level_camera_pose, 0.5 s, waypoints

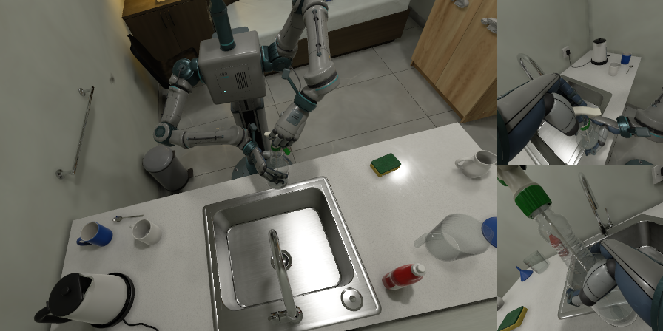R -6 814 488, 93 35 -14, -14 -4 -99, 55, tips 14 12 121, 21 85 123, 4 79 123, -13 94 121, -29 91 103. L -32 628 494, -44 87 22, 45 1 89, 12, tips 11 -29 122, 20 -53 120, 3 -59 122, -13 -57 120, -29 -64 108. Camera 961, -15 84 53, 99 17 0
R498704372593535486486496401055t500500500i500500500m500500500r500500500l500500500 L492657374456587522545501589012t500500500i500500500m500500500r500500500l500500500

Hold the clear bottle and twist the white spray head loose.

R500703371590531470470497405040t507535493i498486500m500492499l501493502 L492657373451587510522502597001t517454474i499515494m502516492r501508497l502505499
